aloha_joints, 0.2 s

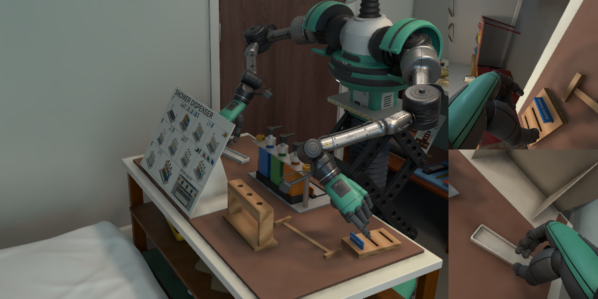R joints 65 63 -85 123 35 -58 61, 449 -165 878, 0 0 -100, 98 21 0, 14, tips 15 33 124, 24 61 125, 6 61 125, -10 40 66, -22 39 60. L joints 71 53 -77 66 44 -109 84, 459 513 898, -50 4 -87, -8 -100 0, 43, tips 15 -7 124, 15 -86 126, 6 -43 74, -10 -40 65, -21 -39 59. Torso joints 297. Base. Camera 1292 1424 1627, -42 -82 -40, -89 46 -1
[1.231, 0.930, -1.345, 1.143, 0.771, -1.901, 1.468, 0.44, 0.015, -0.007, 0.124, 0.015, -0.086, 0.126, 0.006, -0.043, 0.074, -0.010, -0.040, 0.065, -0.021, -0.039, 0.059, 1.142, 1.105, -1.487, 2.142, 0.616, -1.006, 1.067, 0.14, 0.015, 0.033, 0.124, 0.024, 0.061, 0.125, 0.006, 0.061, 0.125, -0.010, 0.040, 0.066, -0.022, 0.039, 0.060, 0.297, 0.000, 0.000, 0.000]

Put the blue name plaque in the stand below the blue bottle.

[1.218, 0.919, -1.346, 1.127, 0.766, -1.882, 1.471, 0.44, 0.015, -0.008, 0.124, 0.015, -0.087, 0.126, 0.006, -0.043, 0.074, -0.010, -0.040, 0.065, -0.021, -0.039, 0.059, 1.142, 1.103, -1.487, 2.140, 0.617, -1.006, 1.066, 0.14, 0.015, 0.033, 0.124, 0.024, 0.061, 0.125, 0.006, 0.061, 0.125, -0.010, 0.040, 0.067, -0.021, 0.039, 0.060, 0.297, 0.000, 0.000, 0.000]
